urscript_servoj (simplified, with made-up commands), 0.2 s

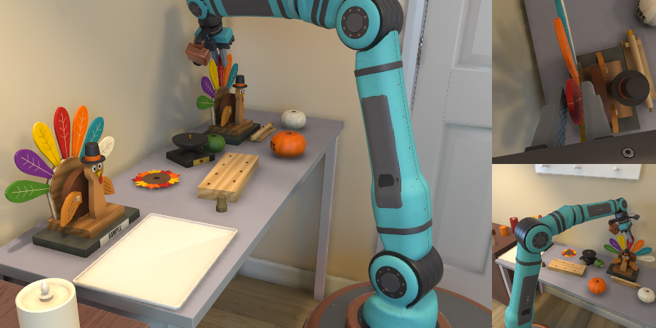R joints 26 12 82 -28 76 -106, 701 -427 239, -4 -49 -87, -100 9 0, 16. Base. Camera 109 1137 556, 28 -88 -37, -95 -31 2
servoj([0.4546, 0.2114, 1.4307, -0.4931, 1.3258, -1.8567])
rq_move(217)
set_base([0.000, 0.000, 0.0000])

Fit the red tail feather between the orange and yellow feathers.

servoj([0.4535, 0.2112, 1.4246, -0.4922, 1.3319, -1.8588])
set_base([0.000, 0.000, -0.0001])
